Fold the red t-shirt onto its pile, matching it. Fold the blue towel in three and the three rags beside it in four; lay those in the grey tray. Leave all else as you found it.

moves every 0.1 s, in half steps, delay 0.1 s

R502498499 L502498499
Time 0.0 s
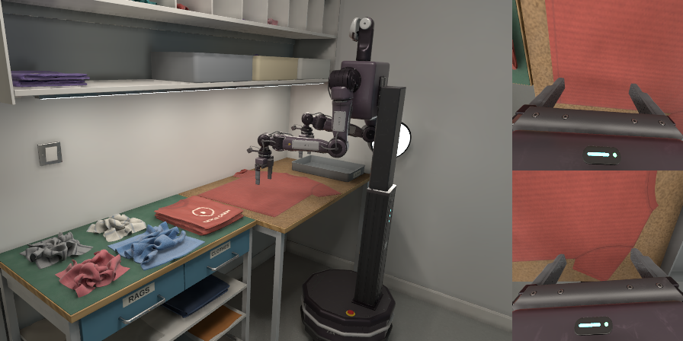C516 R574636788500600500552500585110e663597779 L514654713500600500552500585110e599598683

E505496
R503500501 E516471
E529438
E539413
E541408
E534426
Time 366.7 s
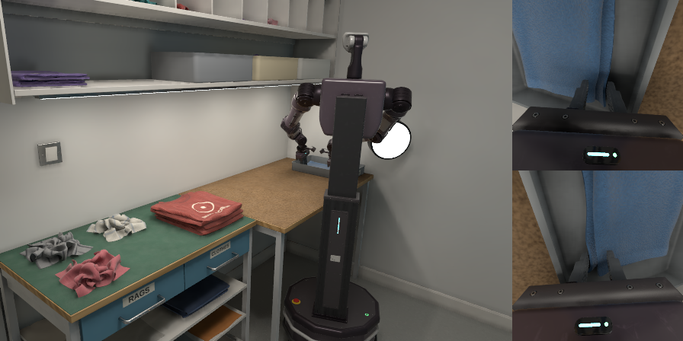C516 R634678844520594527556466576030e668593759 L587678879520594527444534424030e551591789

R500492494496500504500 L498492492496500504500
L502494494498500502500
L502496496
hold
hold
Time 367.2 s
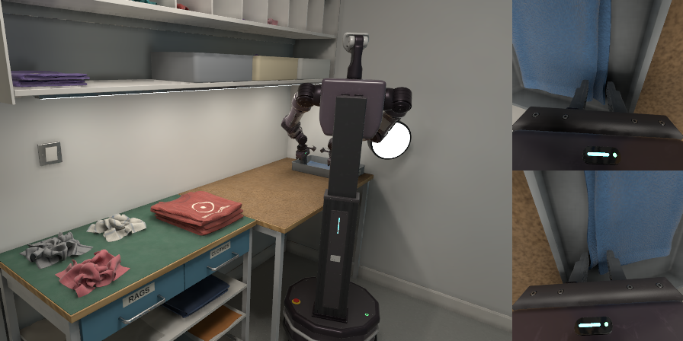C516 R634677843518595525556469577030e668593760 L587677878518595525443531424030e552590790

R500488494498500500503 L500488492
R498476492498500502504 L498476490498500502504
R496464490498500504500 L496464490496500504500
R498458488496500502500 L496454488e496498500
R498450488498500500500 L496448486e486502492
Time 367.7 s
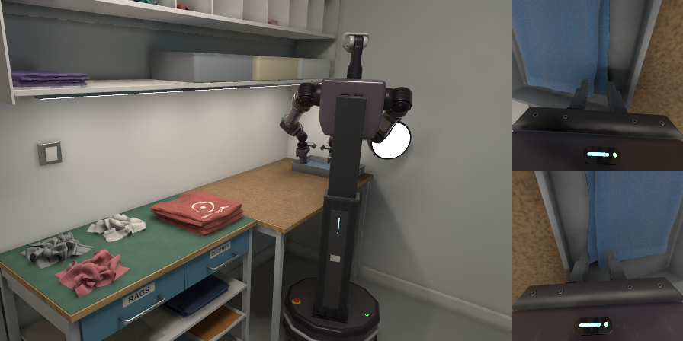C516 R633672842517596523557471577034e670593759 L586672877517596523443528423031e550590790

R494446488502500498500 L494446486502500498500
R492444486504500498500 L492444486504500496500
R492444484504500496500 L490446484504500496500
R488450478506500496500 L488450478504500496500
R482454472506500496500 L484454472506500496500
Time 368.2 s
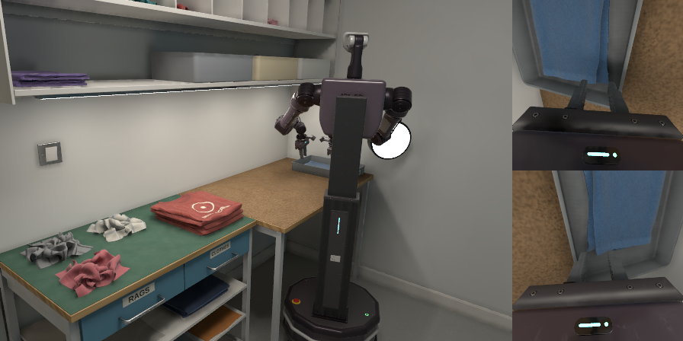C516 R631657839519595526556468576034e672596757 L584657874519595526444532424034e542591786

R482456470506502494500 L480454468506500496500
R480456468506500494500 L480456468506500494500
R482462472506500496500 L484462472506500494500
R486468478506500496500 L486468478504500496500
R492476484 L492476484504500498500
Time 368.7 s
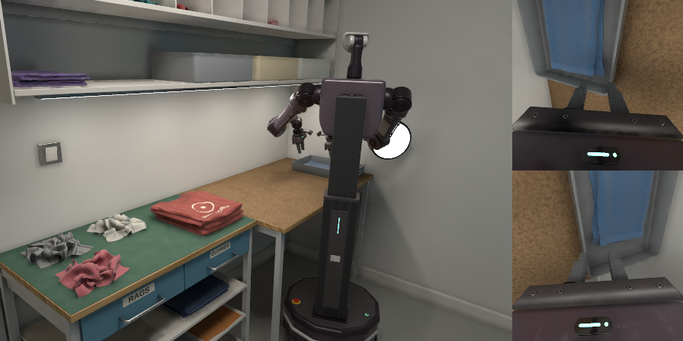C516 R626646832523592531555461574034e669601751 L579646866523592531445539426034e531593778

R496486488502500498500 L496484488
R498492492 L498492492
L500494496
hold
hold
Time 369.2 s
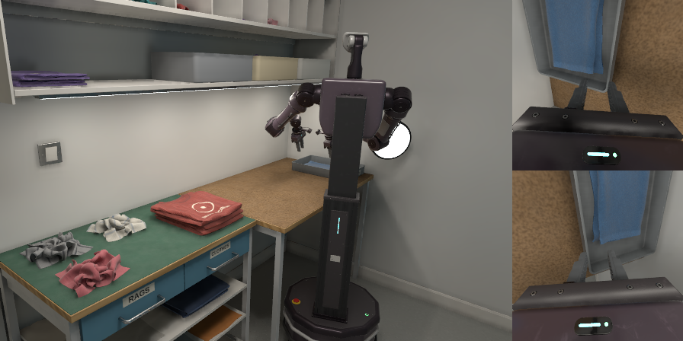C516 R624644830524591533554459574034e668602749 L577643864524592533446540426034e528593776

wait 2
B499499503
B496498513
R502498496 B491495526
B487493540
B483490551
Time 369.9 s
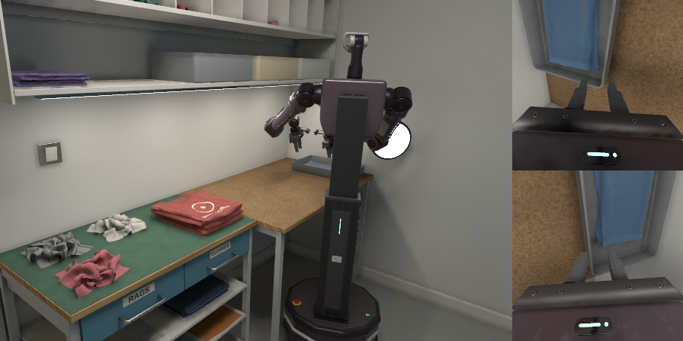C516 R620644829523592533551460576034e666602749 L572644861522592533449540424034e526593770

L501496494 B480488561
B478487567
B477486571
B477486572
B478486571
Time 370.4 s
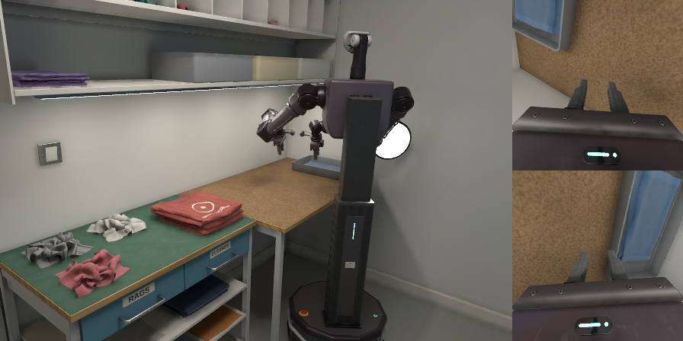C516 R594644814514591538532459586034e658602748 L539644834514592538468540414034e516593735

B479487566
B481488560
B484490550
B487493539
B491495526
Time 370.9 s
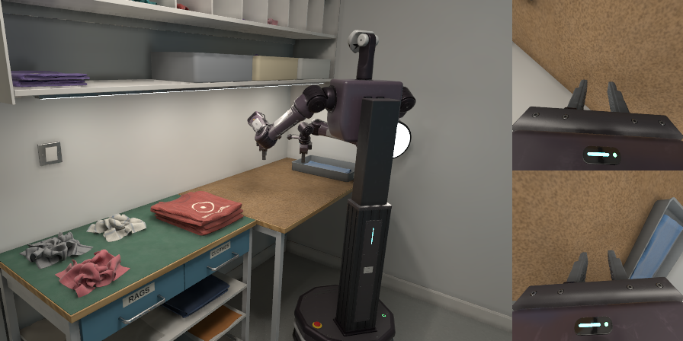C516 R572644793505591540510459591034e649602745 L514643800504591540489540409034e516593699

B496498513
B497502508
B492507515
B483512529
B474517543
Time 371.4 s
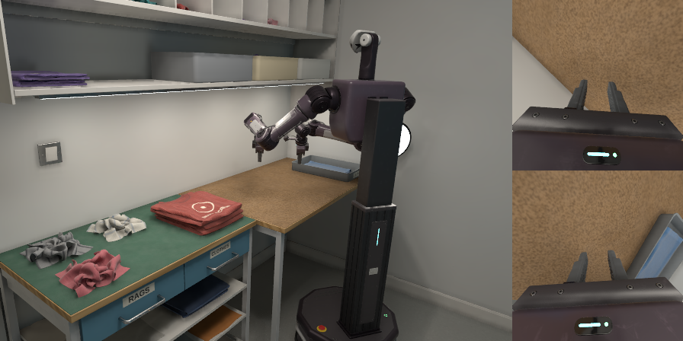C516 R566644787502592540504460591034e646602743 L507644789501592540496540408034e515593687

L499492484503500500500 B467521554
B462524563
B458527569
B457528572
B457527571
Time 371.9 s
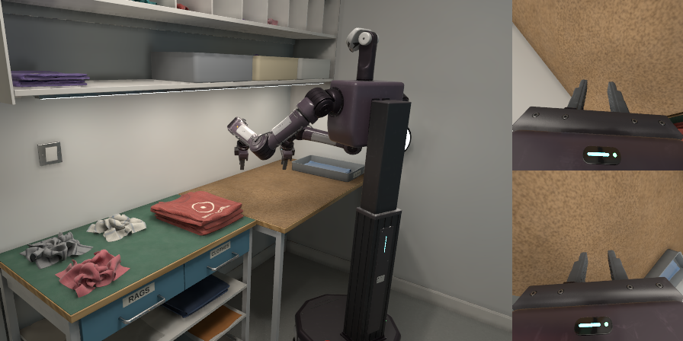C516 R538644748493591540485459590034e626602723 L481643738493591540515541410034e511593641

B459525569
B462524563
B467521555
B474517545
B482512532
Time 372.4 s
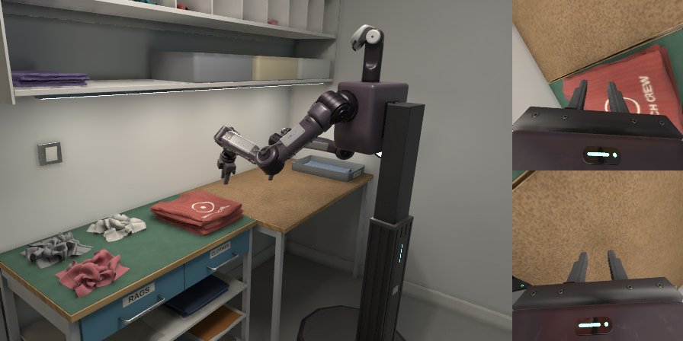C516 R518643697484591537463459583034e610602696 L465643673483591537537541417034e518593587

B490508518
hold
B500504501
B500509500
B498516501
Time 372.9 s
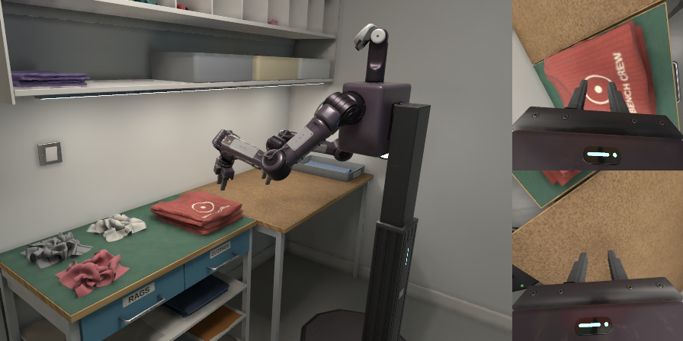C516 R514644685481591536457460581034e606602688 L463644657481591536543541419034e521593574

B497522501
B496527502
B496532502
B496536502
B496540502
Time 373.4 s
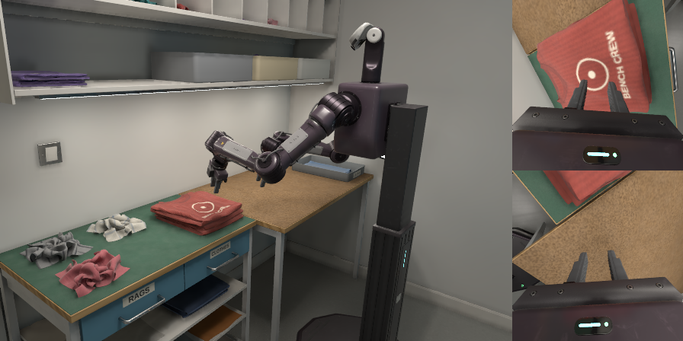C516 R507644672481591536457459580034e598602677 L456643645481591536543541419034e515593562

B495544502
L504498498 B494548503
B494551503
B494553503
B494555503
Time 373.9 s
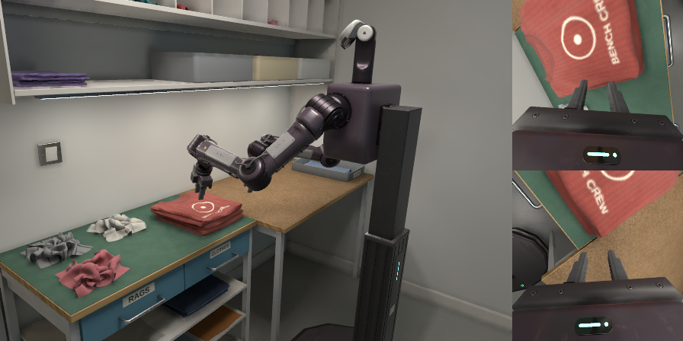C516 R492644651481591536456459580034e583602656 L441644623480591536544541420034e501593540

B493557503
B493558503
B493558504
B494557504
B494557503
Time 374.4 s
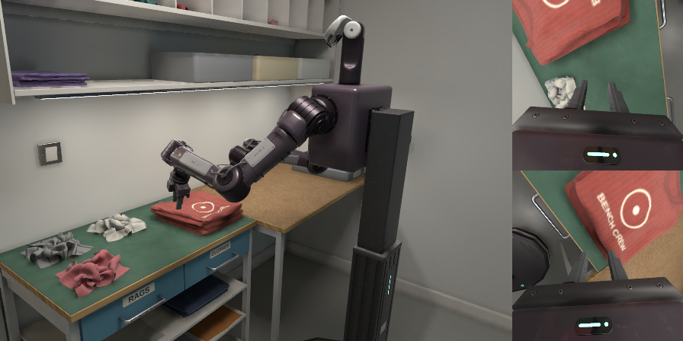C516 R474644623480591535455459580034e565602629 L424644594480591535545541420034e484593513

B494556503
B494554503
B494551503
B494548503
B494545503
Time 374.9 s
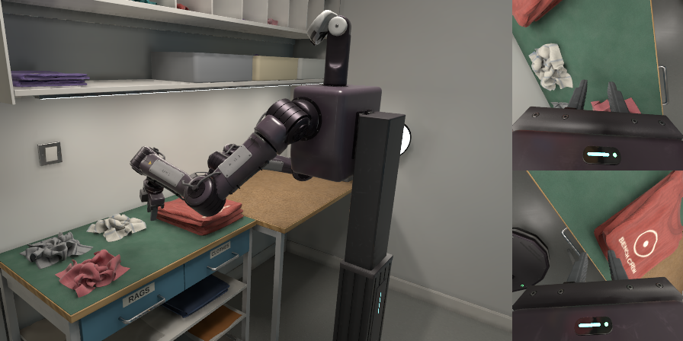C516 R457644595480591535454459579034e548602603 L407644566480591535546541421034e469593486

B495541502
B496537502
B497532502
B497527502
B497522501
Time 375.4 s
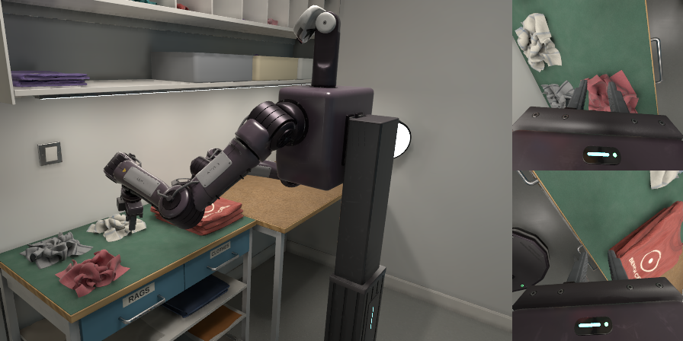C516 R445644575480591535453459579034e536602584 L395644546479591535547541421034e457593466

B498517500
B499511500
B499506501
B500504501
B502508500
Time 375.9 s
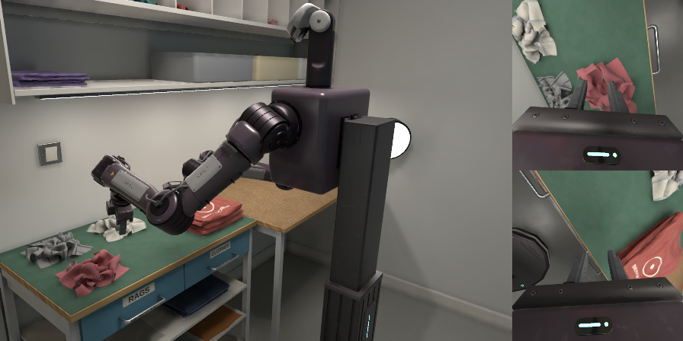C516 R440644568479591535453459578034e532602577 L390644538479591535547541421034e453593458

B504516499
B506525499
B508533500
B509539500
B510544500
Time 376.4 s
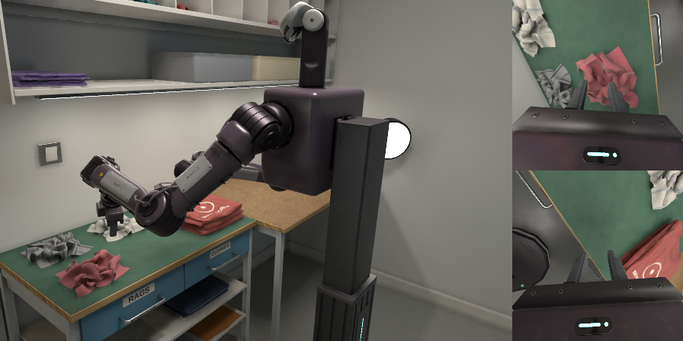C516 R433644562479591535453459579034e523602570 L383643532479591535547541421034e445593452

B511549500
B512552500
B513554500
B513554500
B512553500
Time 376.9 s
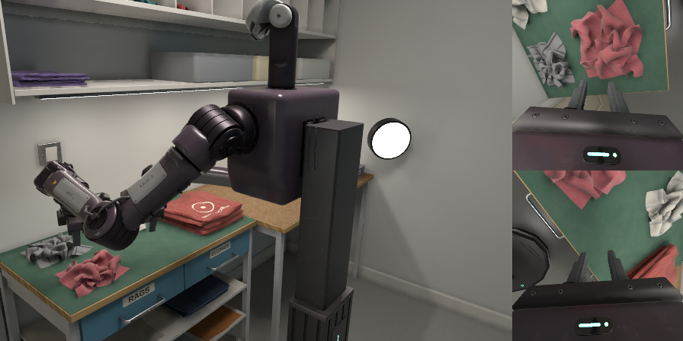C516 R411644544479591535453459578034e501602552 L361644514479591535547541421034e423593434

B512551500
B511548499
B510544499
B509539500
B508532500
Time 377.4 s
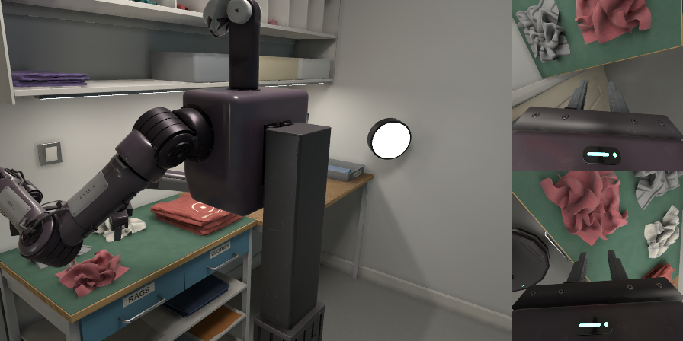C516 R388644526480591535453459579034e480602535 L338644496479591535546541421034e401593416

B506525500
B504517500
B502509500
hold
hold
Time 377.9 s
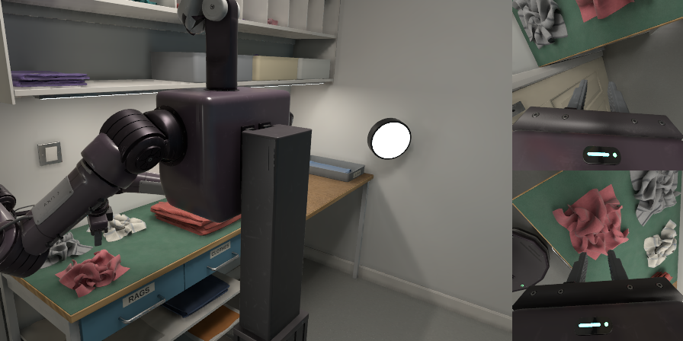C516 R378644518480591535453459579034e470603527 L328644488479591535547541421034e391593408

hold
hold
hold
hold
hold
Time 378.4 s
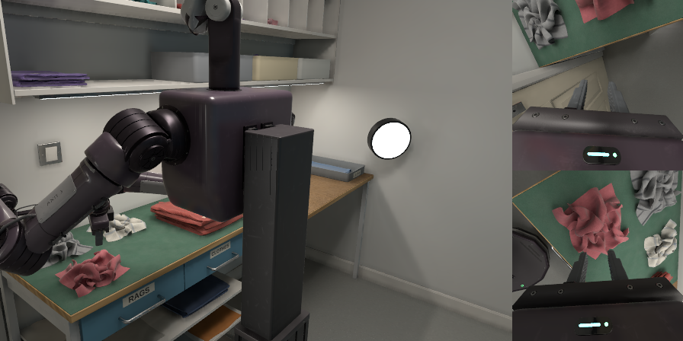C516 R379644518480591535453459579034e470602527 L329644489479591535547541421034e391593409

hold
hold
hold
R504502505499496498500 L510500503499498498500
R506508508497492497500 L518504506497496497500
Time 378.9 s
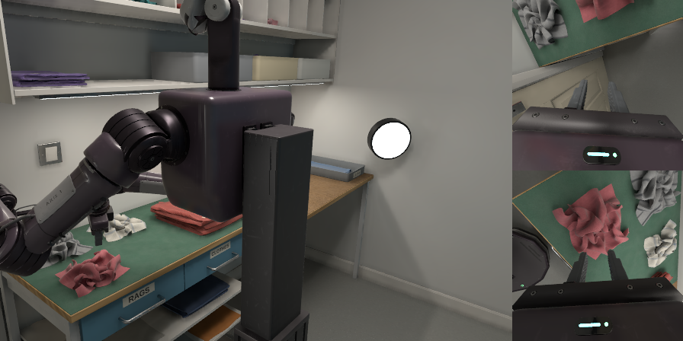C516 R379644518479591535453459579034e470602527 L329644489479591535546541421034e391593408

R510514513496488495500 L528508510494494496500
R512516519493484494500 L537510515494492496500e497500514
R515520522493480492500 L542512518493490494500e490494513
R515522522492478490500 L544512519491490493503e487490516
R514524524492478490500 L546514518491490493500e487492521
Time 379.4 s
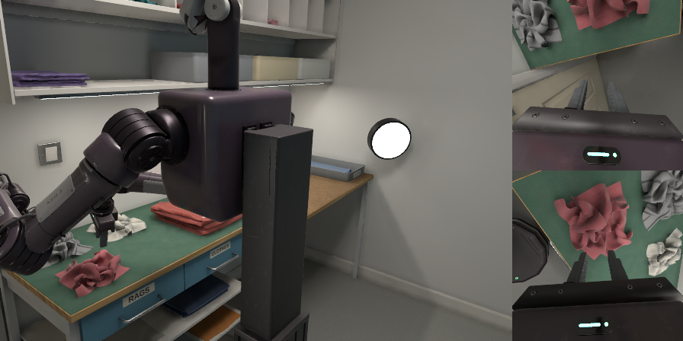C516 R381648522480594528441466573034e472603528 L336646492481594529553535423034e391593411

R512524525492480490500 L546516518493488492500e488492522
R514524524492480490500 L546516518492488490500e486492525
R514520524493478492500 L546514518490490491500e486490529
R516524524494478492500 L546514518491490493500e489490531
R516526524492478490500 L549518519491490493500e489490531
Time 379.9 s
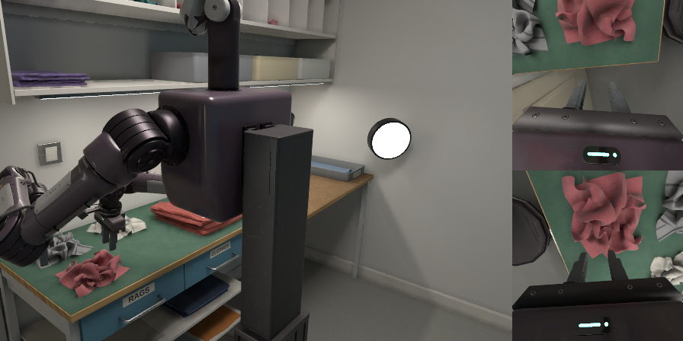C516 R384655529484597517425477562034e473604531 L348651496486597519563524426037e388591416

R516530524492478490500 L548524517493490492500e489492532
R514534524492478490500 L545526516493488492500e490492534
R514536524492478490500 L546528518491488493503e492490538
R515534526493480492500 L546528518491490493500e493492540
R515530522493482492500 L541524516493492492500e495494536
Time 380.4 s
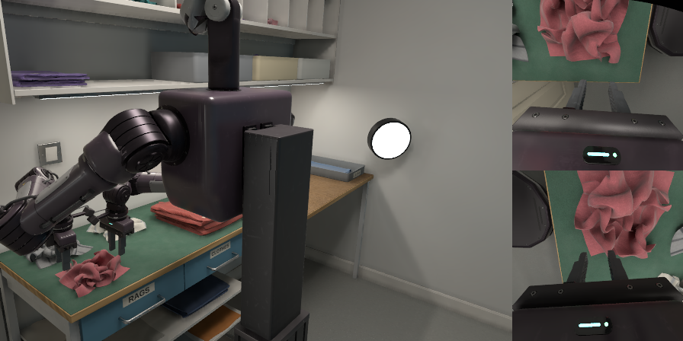C516 R387664536491599507411489545034e472600537 L360658501491599509572513432037e385589424

R514526518495484493500 L536518513495492493500e498496533
R509518511496488495500 L525512509496494495500e500496526
R507510508498492496500 L519508503497496497500e499498520
L510502503
hold
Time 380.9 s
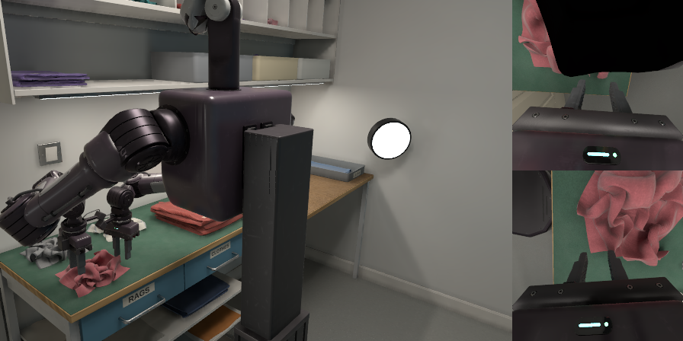C516 R390671540497600501406497533034e470598541 L368663504496600503577505437040e385588430

L503498501
hold
hold
hold
R504500498
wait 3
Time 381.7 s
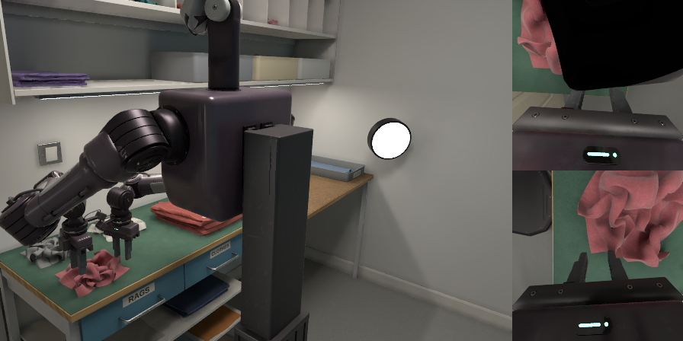C516 R390671540497600501406497533034e470598541 L368664505496600503577505437040e385588430

R504502500 L504504498500500500497
R506506500498498501496 L504510498500502500492e496494506
R508510499 L504516498e495492509
R509512501500498500493 L501520497498502501500e497494510
R509516501500496500500 L503526497497504499494
R511518500 L504528498499504498493
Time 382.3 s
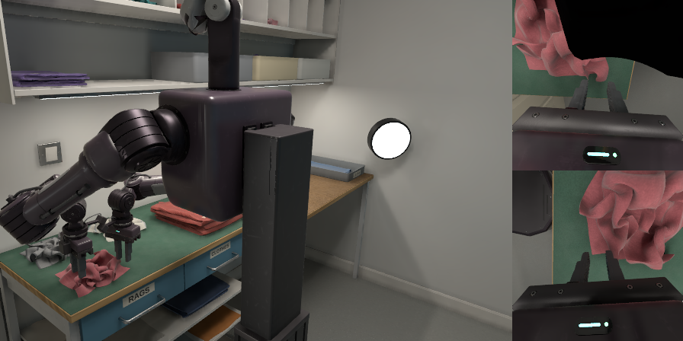C516 R391674540497600501405497532027e471598541 L369668504496600503576505436032e384587431

R509518501501498502500 L504532498
R507518501 L504532498500502500500
R503518501 L502528499
R500518500 L502528499
R494512502500500500500 L502526499
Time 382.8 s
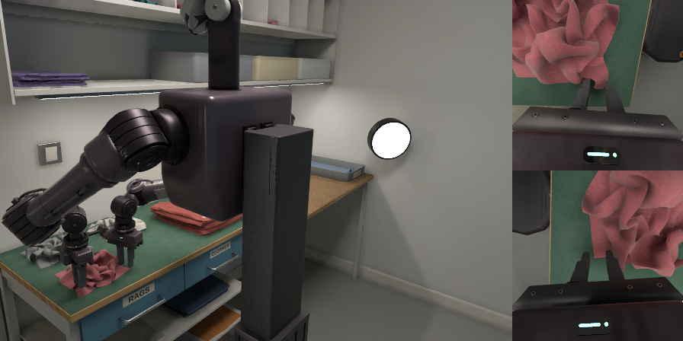C516 R392680540496600501405496530027e473599542 L369676504497600502575503434025e386589432

R491508504 L504522498
R493504503 L502514499
R496502502 L503508501
L503504501
L504500498
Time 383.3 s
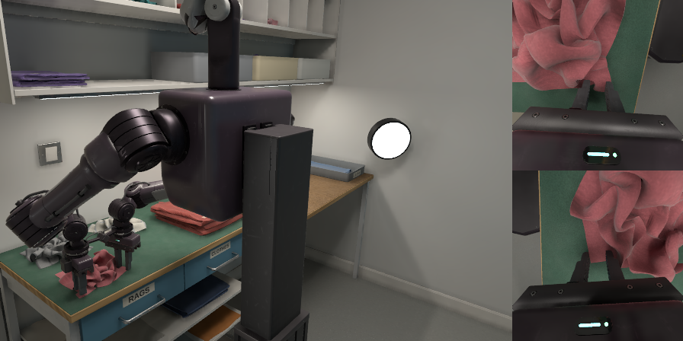C516 R389682541497600501405497530027e470597541 L368682504497600502575504434025e387590433

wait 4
L502498499
hold
L501498497
hold
hold
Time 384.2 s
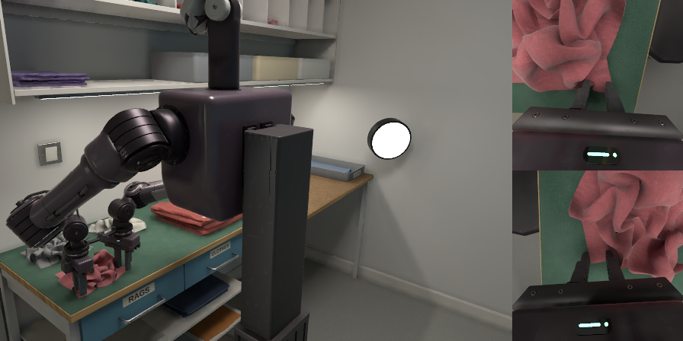C516 R389682541497600501405496530027e470597541 L368682504497600502575504434025e387590433

hold
R503500501 L503502501
R503504501502500504500 L503506501
R504508498 L503508501
R504508498 L504506498
R504510500 L502508499
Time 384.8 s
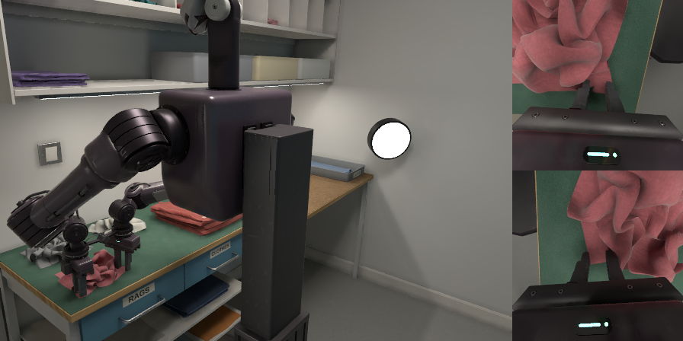C516 R389683541495600502405495530026e470597541 L368683504497600502575504434025e388590433

hold
R504508500500500500496 L502506499500500500496
R502508499 L501506502
R500508500500500500492 L501506502500500500492
R498506501 L499506503
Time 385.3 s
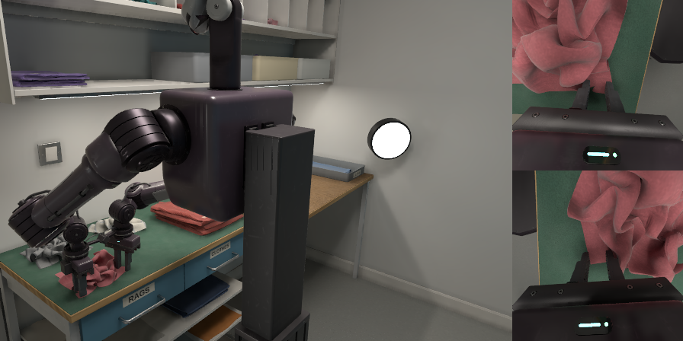C516 R389683541495600502405495529027e470597541 L368683504497600502575504434025e388590434

R498506501500500500493 L498506501500500500496
R499506503 L499506503
R499506503500502500496 L499506503500500500495
R497506503
R496504502501500502497 L498506501498500501497
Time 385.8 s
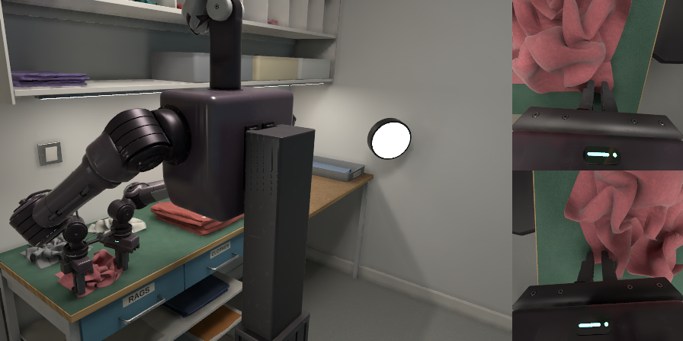C516 R388683541495600502405495530012e468596541 L368683505498600503575504434011e388590434

R496504502 L497506503
R499506503500500500497 L499506503500500500497
R499506503 L498506501
R497504503500502500497 L498506501
R497504503 L496506502
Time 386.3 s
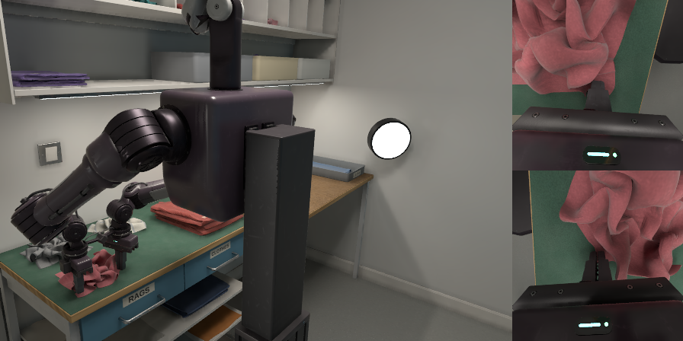C516 R387683542495600502404495529002e467595540 L367683505498600502575503434000e388590436

R498506501
hold
L498504501
hold
hold
L500506500
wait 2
R503500501498500496500 L500500500497498499500
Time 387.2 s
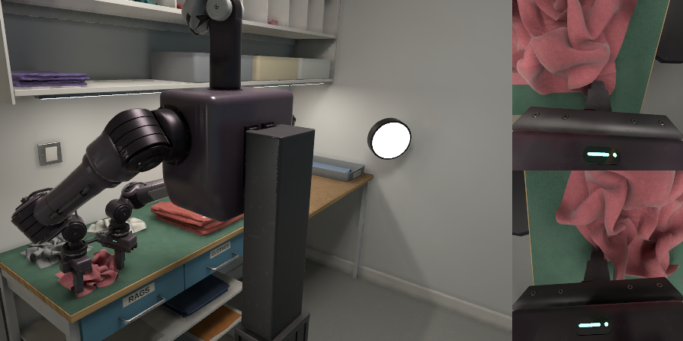C516 R386683542495600502405495530000e466594540 L367683506498600502575503434000e388590436

R503494501496500491514 L500492500495498498500
R503484501 L500484500
R506478498499500498532 L502478499
R508478499 L506478498
R507482497 L506482500
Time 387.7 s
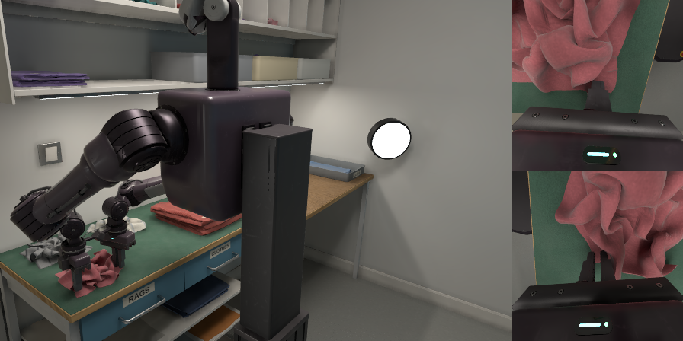C516 R386681542500600500405500530016e464592539 L366681506499600500575500434000e387589437

R504488498 L504490498
R503496501
hold
L503498501
hold
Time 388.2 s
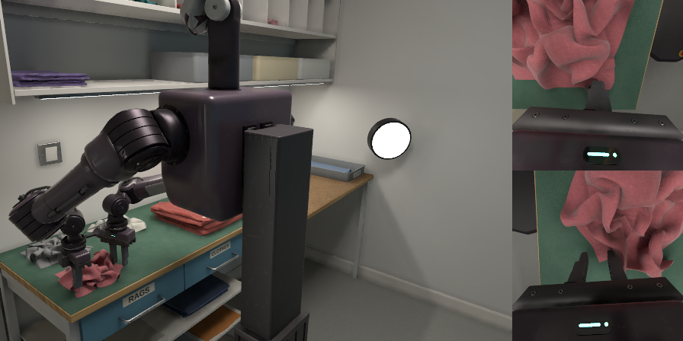C516 R386679542500600500405500530032e464592540 L366679506499600500575501434000e387588436

hold
R506498498
R506498498
hold
L504498500
hold
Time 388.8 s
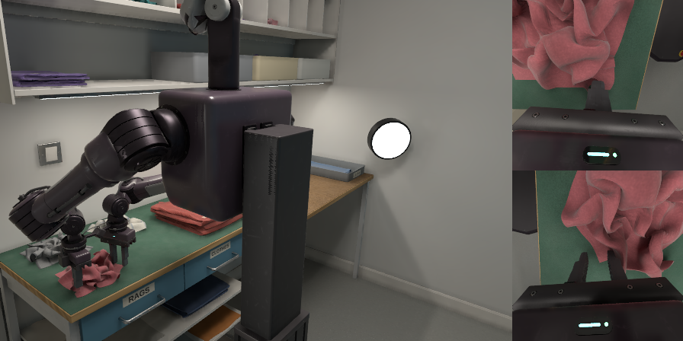C516 R386679542500600500405500530032e464592540 L366678506499600500575501434000e387588437

hold
R504496500500494500500
R504494500500488500500 L504498498500500500508
R504492498500482500500 L504496498
R504492498500476500500 L504494498500498500510
